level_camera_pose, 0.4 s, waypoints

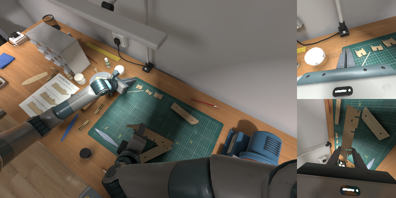R -48 592 153, 11 73 67, -45 64 -62, 47. L -110 743 520, 53 61 58, 74 0 -68, 4. Base. Camera 763, -2 89 46, 100 2 0
R488648288511573567455564438047 L472686380553561558574500432004 B500500500

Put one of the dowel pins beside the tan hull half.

R488648288511573567455564438037 L463670385549570552548528417002
